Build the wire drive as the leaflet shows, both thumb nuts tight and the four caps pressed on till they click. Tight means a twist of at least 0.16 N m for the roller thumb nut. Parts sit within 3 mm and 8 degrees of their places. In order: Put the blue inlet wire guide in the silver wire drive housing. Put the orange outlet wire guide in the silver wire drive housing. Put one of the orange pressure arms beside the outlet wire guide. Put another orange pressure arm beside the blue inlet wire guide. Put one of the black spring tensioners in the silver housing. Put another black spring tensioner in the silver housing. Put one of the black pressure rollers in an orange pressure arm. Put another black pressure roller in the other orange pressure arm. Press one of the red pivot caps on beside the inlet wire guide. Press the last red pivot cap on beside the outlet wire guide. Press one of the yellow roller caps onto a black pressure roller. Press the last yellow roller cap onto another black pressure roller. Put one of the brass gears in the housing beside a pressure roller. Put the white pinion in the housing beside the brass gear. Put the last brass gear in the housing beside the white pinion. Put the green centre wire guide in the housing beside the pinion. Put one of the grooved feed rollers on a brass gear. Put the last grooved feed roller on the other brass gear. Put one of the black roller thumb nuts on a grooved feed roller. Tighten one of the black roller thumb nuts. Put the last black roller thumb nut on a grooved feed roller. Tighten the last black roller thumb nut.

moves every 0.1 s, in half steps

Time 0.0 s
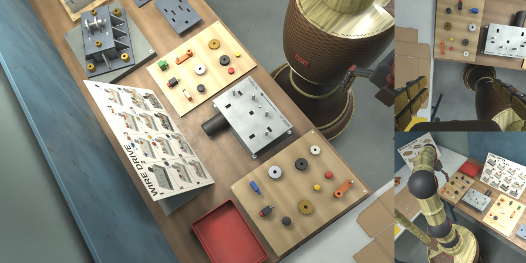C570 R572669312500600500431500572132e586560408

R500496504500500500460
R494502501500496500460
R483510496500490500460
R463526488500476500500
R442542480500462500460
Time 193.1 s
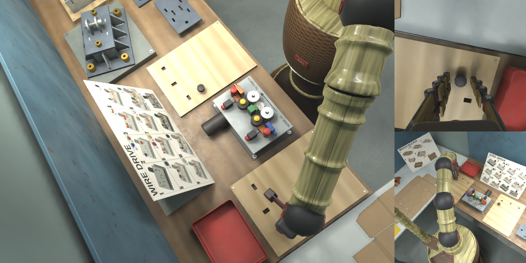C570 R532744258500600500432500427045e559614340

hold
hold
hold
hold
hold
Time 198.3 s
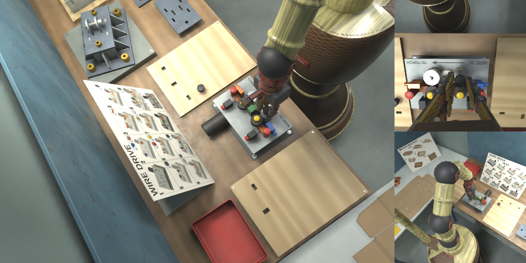C570 R522726340500600500558500418025e561574392

R500498504500598500500
R500498504500622500500
R500498504500624500500
R500498504500624500500
R500498504500624500500
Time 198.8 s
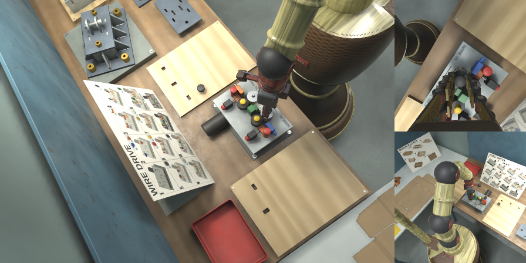C570 R522726340500600500456501410025e561575392

R500498504500624500500
R500498504500624500500
R500498504500624500500
R500498504500624500500
R500498504500624502500
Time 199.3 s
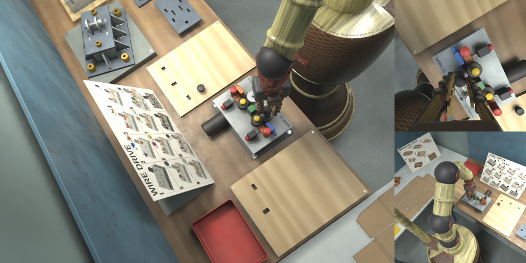C570 R522726340501600500400501498025e561575392

R500498504500624502500
R500496504500624500500
R500496504500624502500
R500496504500624502500
R500496504500624500500
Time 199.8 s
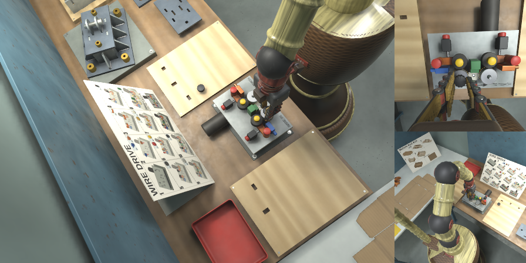C570 R522726340500600500444500583025e561575393

R500496504500624500500
R500496504500624500500
R500496504500624502500
R500496504500624500500
R500496504500622500500
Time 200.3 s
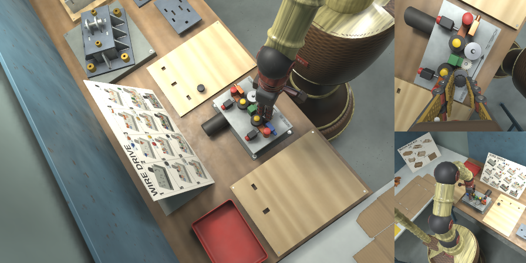C570 R522726340500600500558500582025e561575393

R500496504500624500500
R500496504500624500500
R500496504500624500500
R500496504500624500500
R500496504500616500500
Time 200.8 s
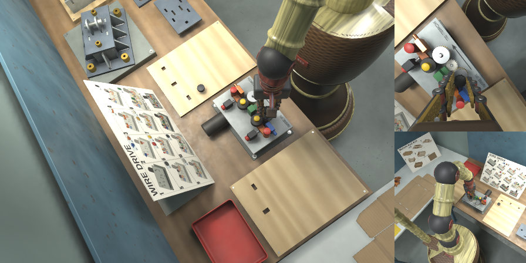C570 R522726340500600500599500486025e561575393

R501496506500574500500
R501496506500530500500
hold
hold
R501496506500498500510
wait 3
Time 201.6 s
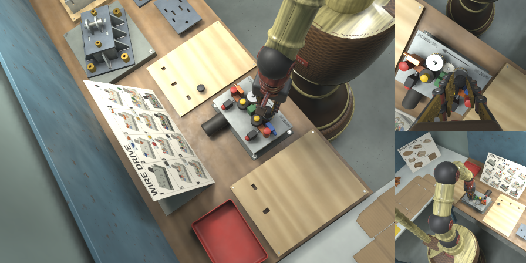C570 R522726340500600500593500464025e561575393

hold
hold
R500496500500492500500
R500494500500454500500
R500490502500412500500
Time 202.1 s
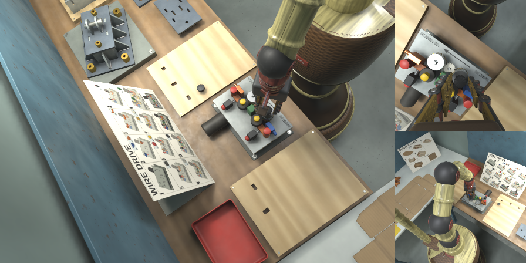C570 R522726340500600500597500476035e561575393

R500492502500390500500
R500494504500386500500
R498496502500386500500
R498496502500386500500
R500498502500386500500
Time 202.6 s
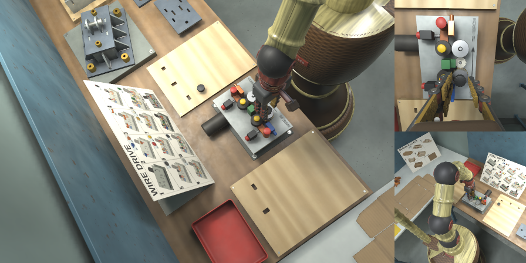C570 R522725340500600500573500568035e562574393

R500498504500384500500
R500496504500384500500
R498496504500386500500
R500496502500386500500
R500498502500386500500
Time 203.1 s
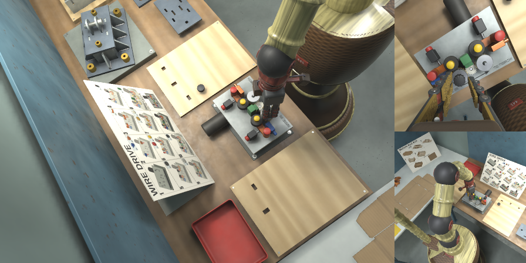C570 R522725340500600500480500598035e562574393

R500498502500386500500
R500498504500386500500
R500496502500384500500
R500496502500384500500
R498496502500386500500
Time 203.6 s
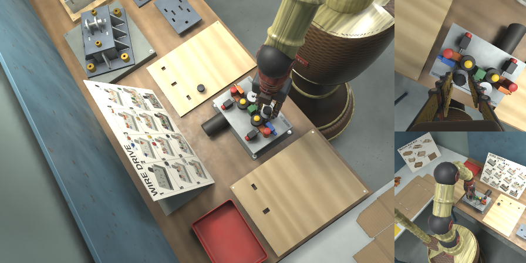C570 R522725340500600500410500544035e562574393

R500498504500386500500
R500498502500386500500
R500498502500384502500
R500500502500384502500
R500500504500392500482
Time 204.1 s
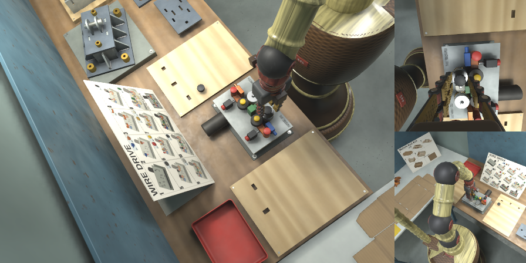C570 R522726340500600500422500438035e562574393

R500500504500432500500
R500498502500474500500
R502498504500496500500
R500496504
hold
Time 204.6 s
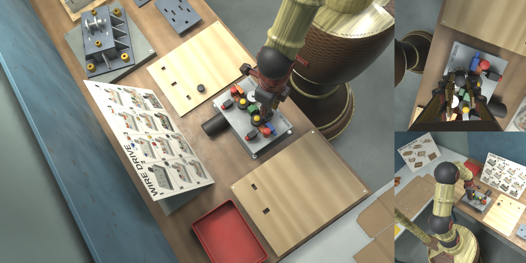C570 R522726340500600500444500417026e561575393

hold
hold
R500496504500508500500
R500496504500546500500
R500496504500586500500
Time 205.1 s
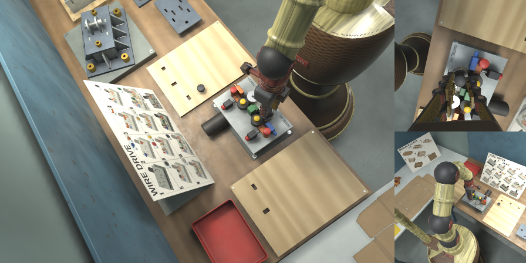C570 R522726340500600500435500424025e561575393

R500496504500610500500
R500496504500614500500
R500496504500614500500
R500496504500616500500
R500496504500616500500
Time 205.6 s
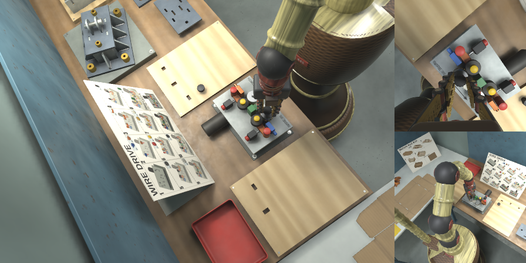C570 R522726340500600501401500514025e561575393

R500496504498614500500
R500496504498614500500
R500496504500616500500
R500496504500616500500
R500496504500614500500
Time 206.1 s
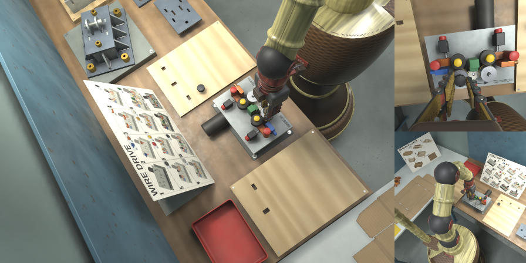C570 R522726340500600500460500592025e561575393

R500496504500614500500
R498496504500614500500
R500496504500616500500
R501496506500616500500
R501496506500614500500
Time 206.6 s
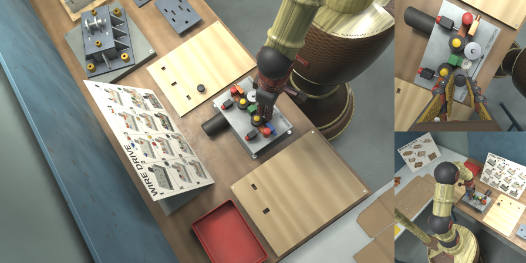C570 R522726340500600500557500582025e561575393

R501496506500614500500
R501496506500614502500
R501496506500616502500
R501496506500616500500
R501496506500608500500
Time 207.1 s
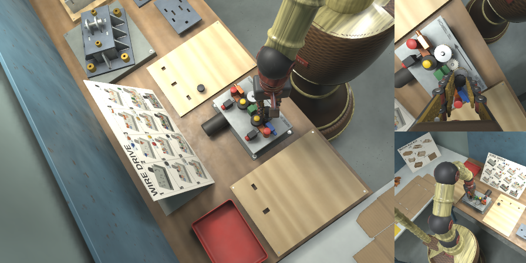C570 R522726340500600500600500494025e561575393

R501496506500570502500
hold
hold
hold
R501496506500500500510
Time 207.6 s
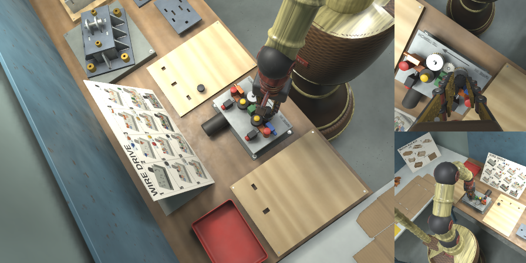C570 R522726340500600500593500464025e562575393

hold
hold
hold
hold
hold
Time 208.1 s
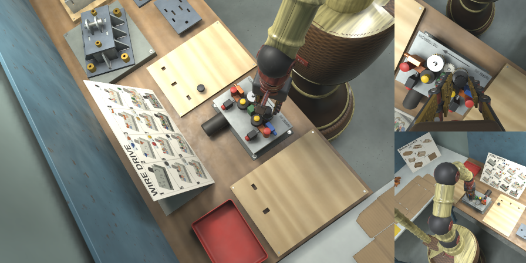C570 R522726340500600500593500464035e562575393

R500496502500474500500
R500492502500432500500
R500492504500398500500
R500494504500386500500
R500496504500386500500
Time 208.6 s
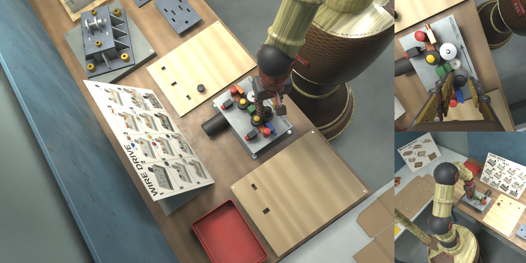C570 R522725341500600500594500534035e562574394

R500496502500386500500
R500496502500386500500
R500496502500384500500
R498498502500384500500
R498498502500386500500
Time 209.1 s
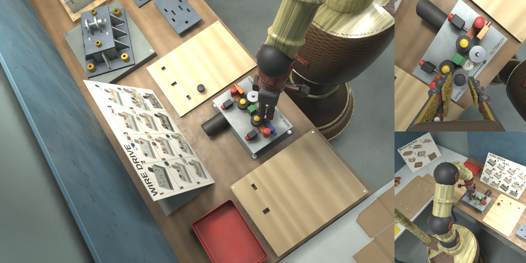C570 R522725340500600500520500598035e562574394

R500498504500386500500
R500496504500386500500
R500496504500386500500
R498496502500386500500
R500498502500384500500
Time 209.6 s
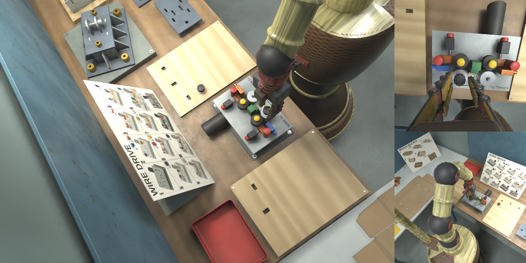C570 R522725340500600500435500576035e562574393

R500498502500384500500
R500498502500386500500
R500496502500386500500
R500496502500386500500
R500498504500386500500
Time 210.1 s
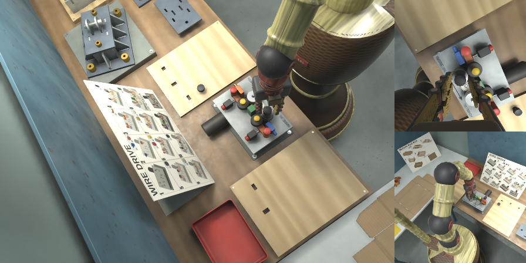C570 R522725340500600501401501484035e562575393

R500500504500386500500
R500500502500384500500
R500500502500408500482
R500498502500452500500
Re491490487
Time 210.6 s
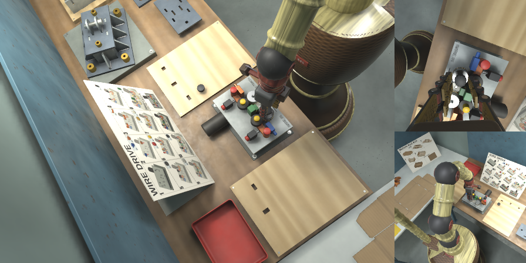C570 R522726340500600501445501417034e561575393

hold
Re491492489
hold
hold
hold
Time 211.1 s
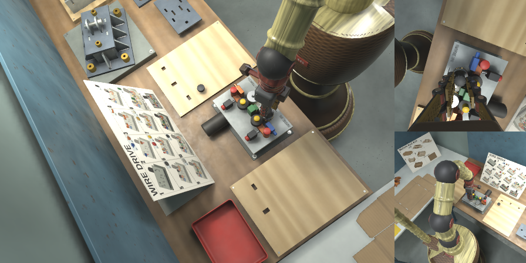C570 R522726340500600501444501417025e561574392

hold
hold
R500498504500524500500
R500498504500568500500
R500498504498602500500
R500498504498614500500
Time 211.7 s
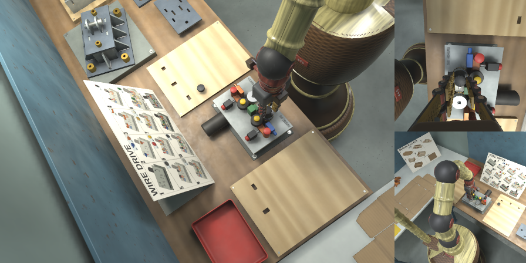C570 R522726340500600501416501446025e561574392

R500498504500614500500
R500498504500614500500
R500498504500614502500
R500498504500616502500
R500498504500616500500
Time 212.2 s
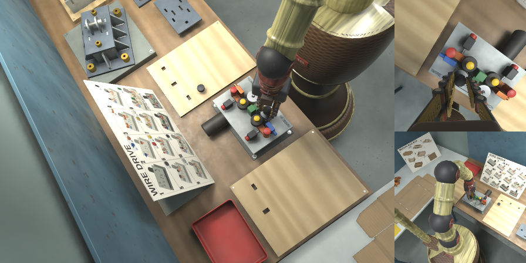C570 R522726340500600500410500543025e561574392

R500498504500614500500
R500498504500614502500
R500498504500614502500
R500498504500616500500
R500498504500616500500
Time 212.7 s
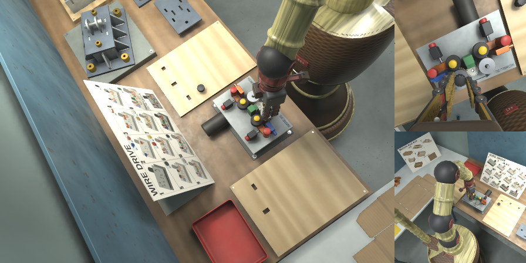C570 R522726340500600500489500599025e561574392

R500498504500614500500
R500498504500614500500
R501498506500616500500
R501498506500616500500
R501498506500614500500
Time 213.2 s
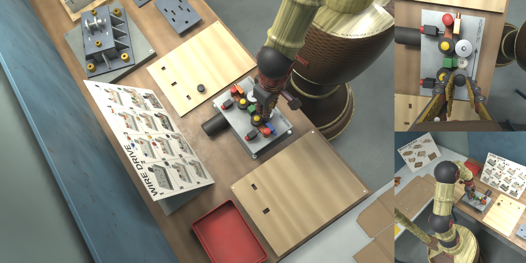C570 R522726340500600500579500561025e561574392

R501498506500614500500
R501498506500614500500
R501498506500616500500
R501498506500590502500
R501498506500548502500
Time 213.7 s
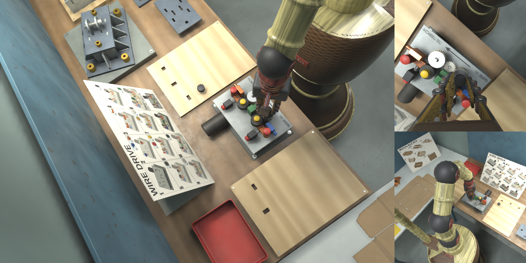C570 R522726340500600500595500470025e561574392

hold
hold
hold
R501498506502498500510
hold
hold
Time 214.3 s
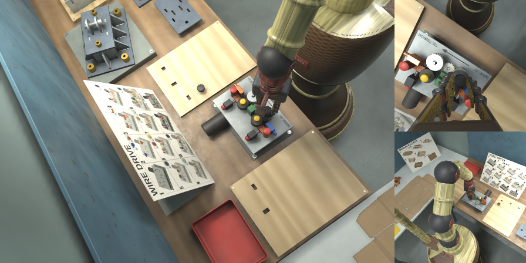C570 R522726340500600500593500464025e561574392

hold
hold
Re495496490
R500494500500476500500
R500492502500432500500
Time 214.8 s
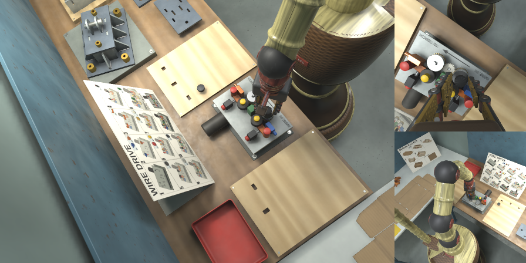C570 R522726340500600500595500469035e561574392

R500492502500398500500
R500494504500386500500
R500496504500386500500
R498496504500386500500
R498496502500386500500
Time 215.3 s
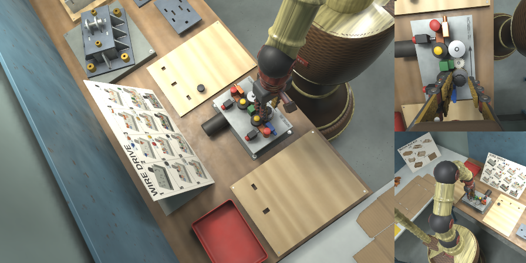C570 R522725340500600500580500560035e561573393

R500496502500384500500
R500498502500384500500
R500498504500386500500
R500496504500386500500
R500496502502386500500
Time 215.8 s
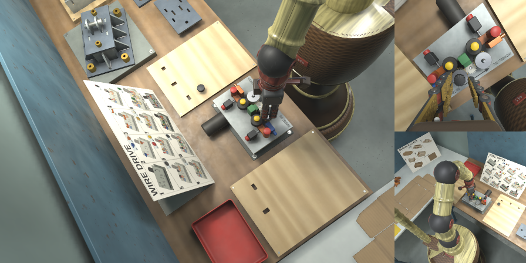C570 R522725340500600500500500600035e561573393

R500496502502386500500
R498498502500386500500
R498498504500384500500
R500498504500384500500
R500496502500386500500
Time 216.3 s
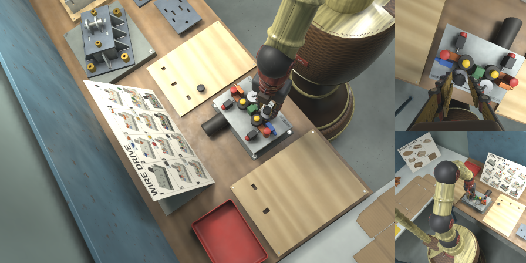C570 R522725340500600500410500544035e561573393

R500496502500386500500
R500498502500386500500
R500498502500386500500
R500500502500386500500
R500500504500384500500
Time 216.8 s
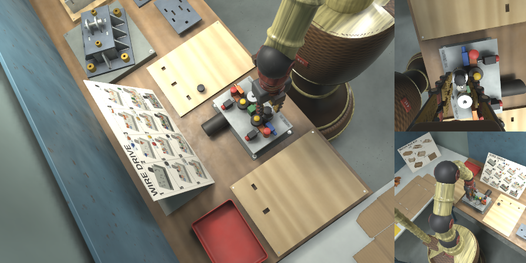C570 R522725340500600500410500456035e561574392

R502500504500408500482
R500498504500454500500
R500498502500488500500
hold
hold
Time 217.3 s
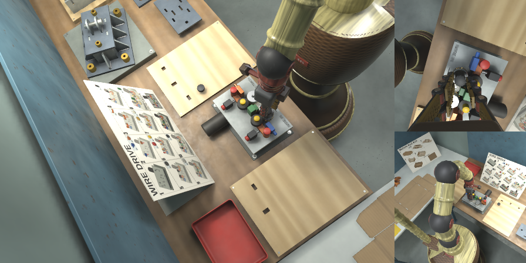C570 R522726340500600500444500417026e561574392

hold
hold
hold
R500496504500526500500
R500496504500570500500
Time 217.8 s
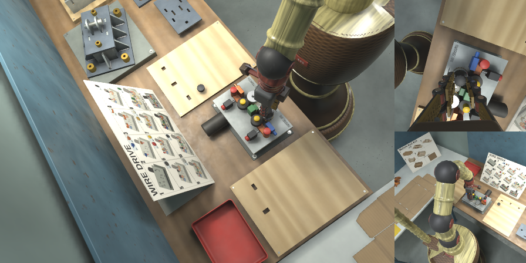C570 R522726340500600500439500421025e561574392

R500496504500606500500
R500496504500618500500
R500496504500620500500
R500496504500620500500
R500496504500620500500
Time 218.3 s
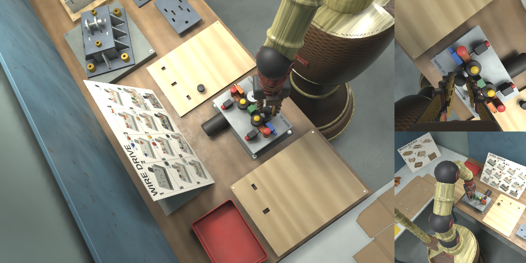C570 R522726340500600500400500498025e561574392

R500496504500620500500
R500496504500620500500
R500496504500620500500
R500496504500620502500
R500496504500622500500
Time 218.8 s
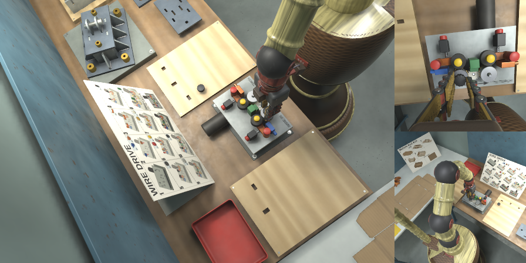C570 R522726340500600500459500591025e561574392

R498496504500622500500
R498496504500620500500
R498496504500620500500
R498496504500620500500
R499496506500620500500
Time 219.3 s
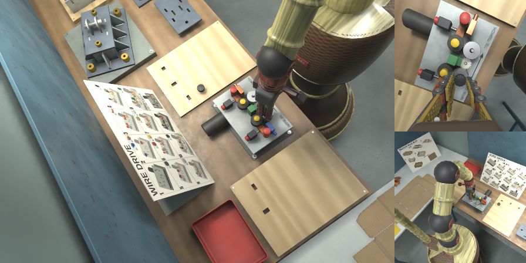C570 R522726340500600500552500586025e561574392

R501496506500620500500
R501496506500608500500
R501496506500584500500
R501496506500568500500
R501496506502562500500
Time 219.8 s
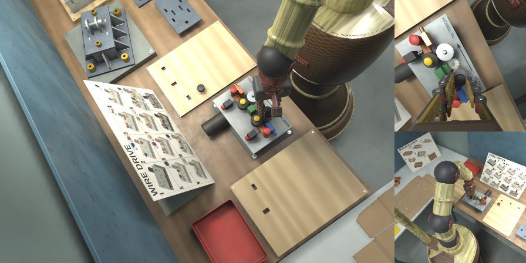C570 R522726340500600499600500507025e561574393

R501496506502562500500
R501496506500562500500
R501496506500550500500
R500496504500526500500
hold
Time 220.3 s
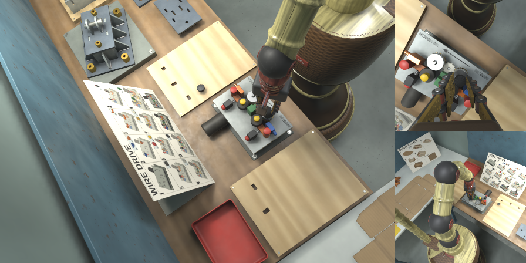C570 R522726340500600500594500466025e561574392

hold
R500496504500504500510
hold
hold
hold
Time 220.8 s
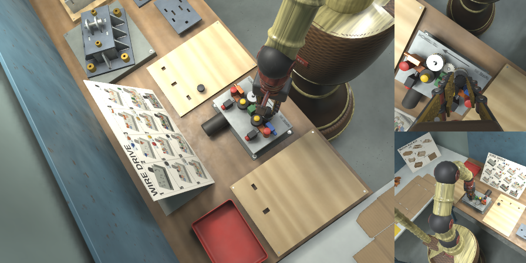C570 R522726340500600500593500464029e561574393

hold
hold
hold
hold
R500488502
R498476504500496500510
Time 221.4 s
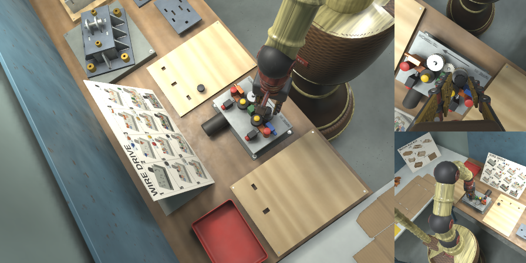C570 R522725340500600500593500464035e561574393

R489464509500482500500
R478462516500464500500
R466474524500446500500
R456490527500432500500
R453500529500426500500
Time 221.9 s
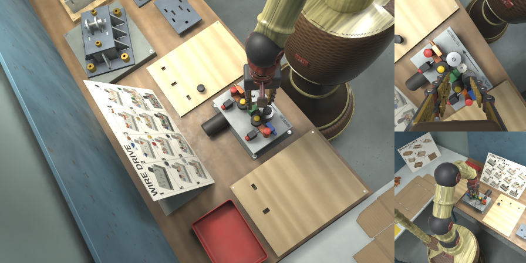C570 R515720345500600500600500506045e561572397

R453500529500424500500
R455500531500424502500
R455500531502422502500
R455500533502422502500
R453500531500424500500
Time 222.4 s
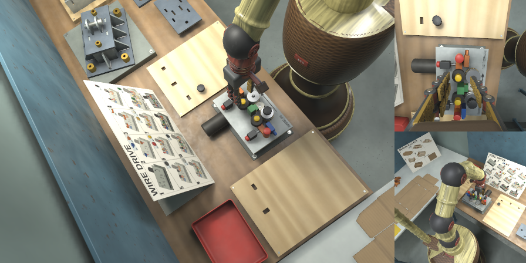C570 R503720352500600500574500568045e555573399

R453500529500424500500
R453500529500424502500
R453502531500424502500
R453500531500424502500
R455500531500424500500
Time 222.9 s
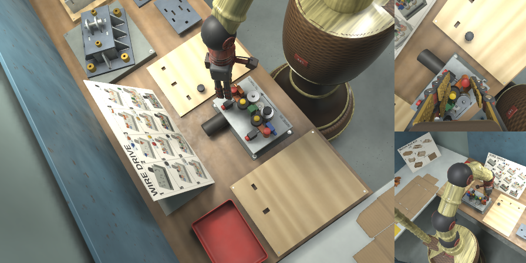C570 R490721358500600499515500599045e549575400

R455500529502424500500
R455500529500424502500
R455502529500424502500
R455502531500424502500
R455502531502424502500
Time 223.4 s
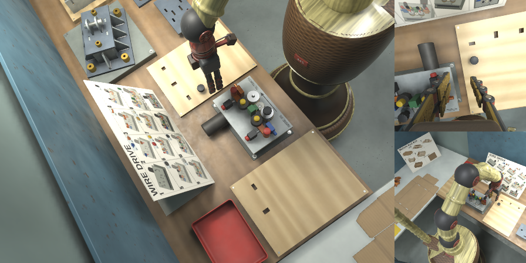C570 R478722365501600500450501587045e542577402

R455510529500424500500
R455520529500424500500
R460540526500430502500
R468556521500442502500
R481554514500464502500
